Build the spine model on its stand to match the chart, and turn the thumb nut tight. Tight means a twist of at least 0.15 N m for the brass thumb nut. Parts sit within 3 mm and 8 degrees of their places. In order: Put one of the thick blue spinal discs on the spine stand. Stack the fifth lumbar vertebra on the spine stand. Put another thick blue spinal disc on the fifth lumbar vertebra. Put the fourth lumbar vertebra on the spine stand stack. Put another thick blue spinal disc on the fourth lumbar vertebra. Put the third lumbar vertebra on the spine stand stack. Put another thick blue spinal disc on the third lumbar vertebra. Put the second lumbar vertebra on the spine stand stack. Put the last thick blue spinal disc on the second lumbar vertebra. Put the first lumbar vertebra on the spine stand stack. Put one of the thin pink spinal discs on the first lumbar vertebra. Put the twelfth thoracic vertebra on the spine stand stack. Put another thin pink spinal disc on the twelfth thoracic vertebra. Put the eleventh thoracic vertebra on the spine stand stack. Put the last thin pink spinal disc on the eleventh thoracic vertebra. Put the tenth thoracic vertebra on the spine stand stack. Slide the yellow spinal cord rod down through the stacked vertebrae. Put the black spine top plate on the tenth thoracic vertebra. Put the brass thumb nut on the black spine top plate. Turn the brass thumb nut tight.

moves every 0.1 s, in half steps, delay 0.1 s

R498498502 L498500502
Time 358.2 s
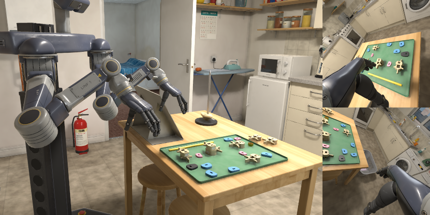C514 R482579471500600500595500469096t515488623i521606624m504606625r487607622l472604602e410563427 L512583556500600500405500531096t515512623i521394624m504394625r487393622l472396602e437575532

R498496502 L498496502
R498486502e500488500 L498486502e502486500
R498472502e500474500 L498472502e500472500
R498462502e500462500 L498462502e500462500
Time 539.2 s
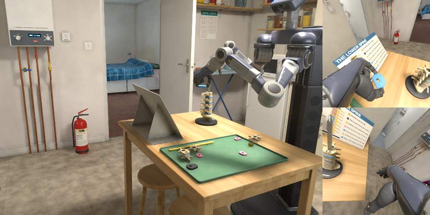C514 R591561732500600500400500494096t515488623i521606624m504606625r487607622l472604602e675560746 L555560616515588544595499470029t515484624i515425625m506455563r490458556l478458551e618557536

L510462608500558502500
L512462612502556500500
L515462613502554500500
L517462615500552502500e449442609
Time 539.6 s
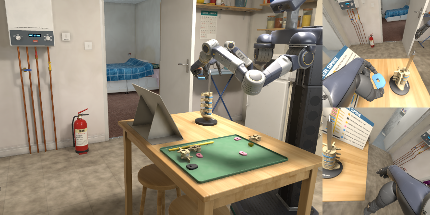C514 R591561732500600500400500495096t515488623i521606624m504606625r487607622l472604602e675560746 L557552640533588534573499432029t515484624i515425625m506455563r490458556l478458551e603546552

L519462614500550502500e460438617
L521466606502542500500t502488499r500499500e476442612
L525472593502534500500
L528482564500524502500
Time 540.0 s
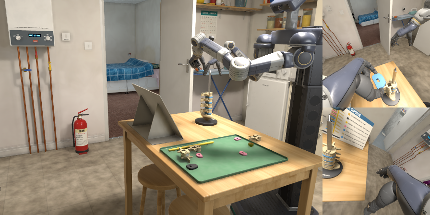C514 R591561733500600500400500495096t515488623i521606624m504606625r487607622l472604602e675560746 L562544665543588520542499409029t515484624i515425625m506455563r490458556l478458551e594533577

L525490538500516502500
L515494514
L506498501
hold
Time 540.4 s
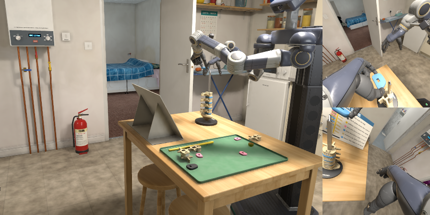C514 R591561732500600500400500494096t515488623i521606624m504606625r487607622l472604602e675560746 L566542676545588513529500404029t516484624i515425625m506455563r490457556l478458551e594528588

hold
hold
hold
L503498495
Lt500488498
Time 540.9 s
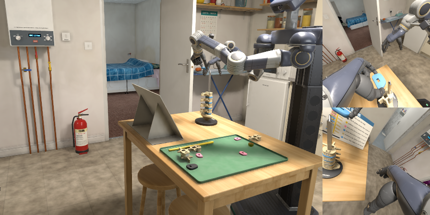C514 R591561732500600500400500494096t515488623i521606624m504606625r487607622l472604602e675560746 L566542676545588514530500405029t516484624i515425625m506455563r490457556l478458551e594528588

L503498495
hold
hold
L520500500502504500500
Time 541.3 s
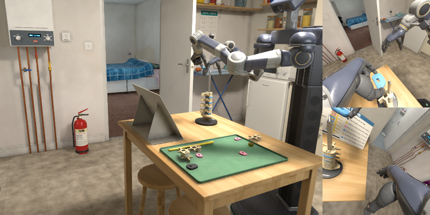C514 R591561732500600500400500494096t515488623i521606624m504606625r487607622l472604602e675560746 L566542675545588514530500405029t515484624i515425625m506455563r490457556l478458551e594529587

L539502501504506499500
L541502501504506499500
L536500499
L526500499502504500500
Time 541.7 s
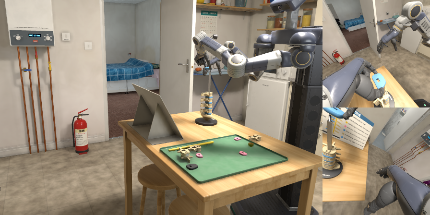C514 R591561732500600500400500494096t515488623i521606624m504606625r487607622l472604602e675560746 L573542676546588514526502403029t515484624i515425625m506455563r490457556l478458551e594532586

L514502499
L506504499
L504510497
L504516497
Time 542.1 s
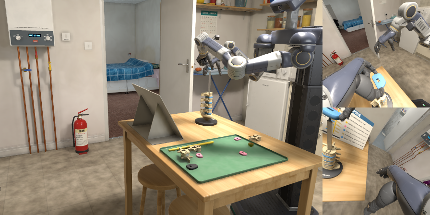C514 R591561732500600500400500494096t515488623i521606624m504606625r487607622l472604602e675560746 L576543676546588514525502403029t515484624i515425625m506455563r490457556l478458551e594534585

L504520497
L502522498
L502526498e501510496
L504536499e503516493
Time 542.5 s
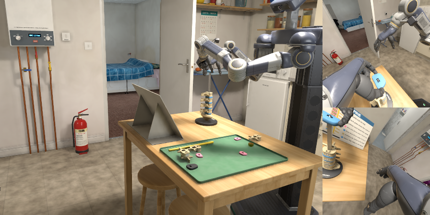C514 R591561732500600500400500494096t515488623i521606624m504606625r487607622l472604602e675560746 L576548676546588514525502403029t515484624i515425625m506455563r490457556l478458551e595537584

L504546499t499488498e507526495
L502562498e509534494
L504576497e513540492
L504580497
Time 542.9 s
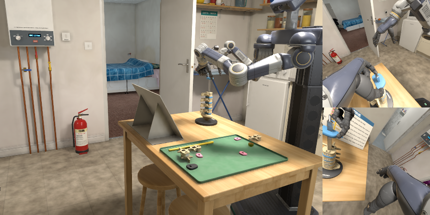C514 R591561732500600500400500494096t515488623i521606624m504606625r487607622l472604602e675560746 L576561676546588514525502403029t514484624i515425625m506455563r490457556l478458551e596542582

L502578498
L502568498
L504552497
L502532498
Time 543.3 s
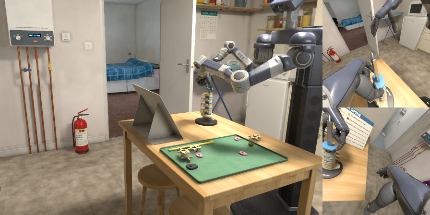C514 R591561732500600500400500494096t515488623i521606624m504606625r487607622l472604602e675560746 L576577676546588514525502403028t514484624i515425625m506455563r490457556l478458551e600551582

L502518498
Lt502488498
hold
hold
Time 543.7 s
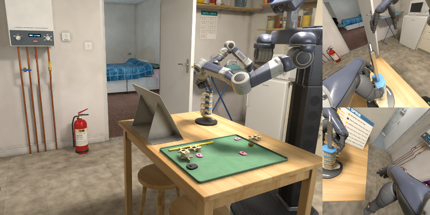C514 R591561732500600500400500494096t515488623i521606624m504606625r487607622l472604602e675560746 L576580676546588514525503403028t515483624i515425625m506455563r490457556l478458551e601554582

Lt500494499i501506499
L504504497t499500500i499500500
L504502497t499501500i500498500
L502496498t500503500i500497500
L497478496t499504500i500497500
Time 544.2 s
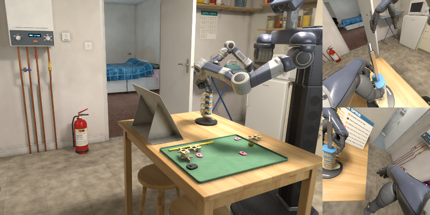C514 R591561732500600500400500494096t515488623i521606624m504606625r487607622l472604602e675560746 L576581676546588514525502403031t515485624i514423625m506455563r490457556l478458551e601554582

L493462493t500507500i500493500m500501503r500501502l500501501
L483460483t500505500m500501506r500502504l500501504
L478468467r500501503l500501503e489478486
L488486447m500500506r500501506l501501505e499498464
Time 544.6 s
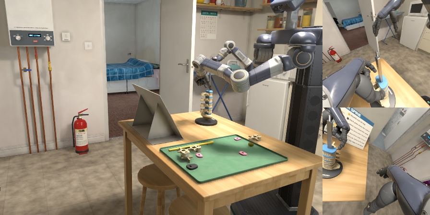C514 R591561732500600500400500494096t515488623i521606624m504606625r487607622l472604602e675560746 L573574673546588514525502403040t515491624i515416625m506456567r490459559l478459553e599551582

L507508430500498500500m500500506l500500503e512524443
L530526417500496500500r500501505l500500503e529544424
L547536410500494500500m500500503r500500502l500500502e543556415
L558540408500494500500r500500502
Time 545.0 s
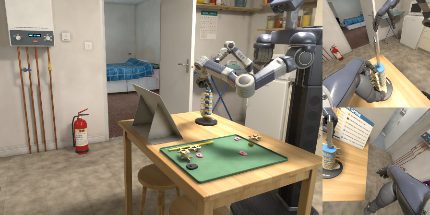C514 R591561732500600500400500494096t515488623i521606624m504606625r487607622l472604602e675560746 L575577658545588515527502404041t515492624i515415625m506457573r490460564l478460557e602555569

L563540411498494498500r500500501
L566540417498494498500l501500501
L571542420498494500500
L573544420498494500500e599554450
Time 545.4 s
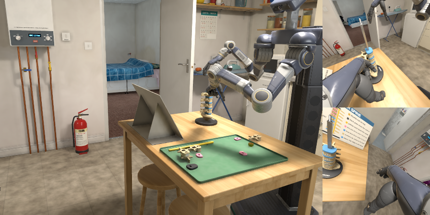C514 R591561732500600500400500494096t515488623i521606624m504606625r487607622l472604602e675560746 L589586639544588517533502405041t515492624i515415625m506457574r490460566l479460559e617569552

L573544420498494498500l500501501e609550460
L575546421498494498500e620550476
L574546426498494498500
L564540438498494498500e615542520
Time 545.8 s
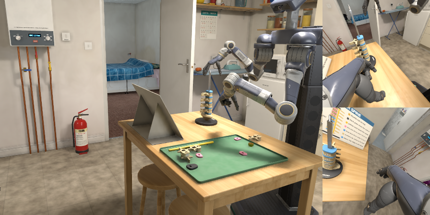C514 R591561732500600500400500494096t515488623i521606624m504606625r487607622l472604602e675560746 L605596622543588519538502408041t515492624i515415625m506457574r490460566l479461560e643582543

L553534448e598534537
L548532453498498498500e584520525
L547532455498498500500e575496486
L548536453498498500500e571470444
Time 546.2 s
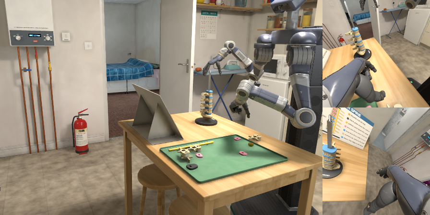C514 R591561732500600500400500494096t515488623i521606624m504606625r487607622l472604602e675560746 L617603611543588521542501409041t515492624i515415625m506457574r490460566l479461560e667589549

L552538450498498498500e569450422
L556542451498496498500e566434415
L555548453e560422418
L542546464500498500500e540434438
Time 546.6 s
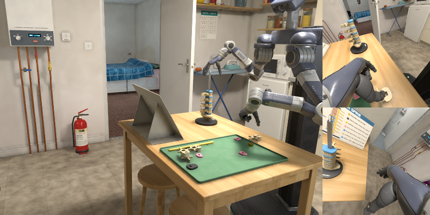C514 R591561732500600500400500494096t515488623i521606624m504606625r487607622l472604602e674560746 L628612600542588520544500410041t515491624i515415625m506457574r490460566l479461560e682579534

L525536479e515456461
L510520490e502478479
L504508497
hold
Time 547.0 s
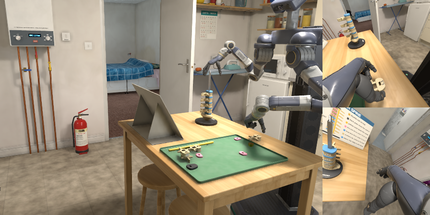C514 R591561732500600500400500494096t515488623i521606624m504606625r487607622l472604602e674560746 L633619596542588521545500411041t515492624i515415625m506457574r490460566l479461560e688569525

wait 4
L500498500
hold
L500500500
hold
hold
L502518500500498500500t500497500i500503500e494492491
